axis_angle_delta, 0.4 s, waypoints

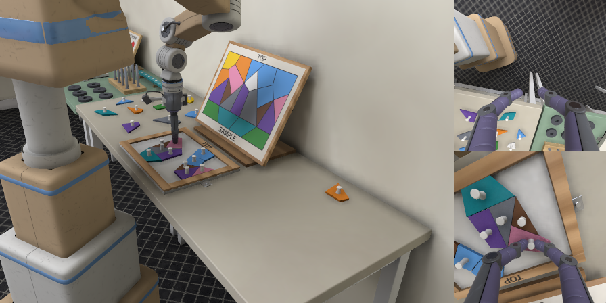R 337 -118 30, -1 -1 -100, 81 59 -1, 8, tips 0 -11 146, 0 13 146. L 270 411 171, 0 0 -100, 26 97 0, 25, tips 0 21 146, 0 -21 146. Base. Camera -551 -731 528, 80 39 -45, 45 -89 2

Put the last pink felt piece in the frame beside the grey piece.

right gripper: 2.4; thumb: 0.0 -0.9 0.0; index: 0.0 0.8 0.0
left rotation: 0.95 -0.31 0.06 0.1; index: 0.0 0.0 0.0
base: 0.0 0.0 0.0
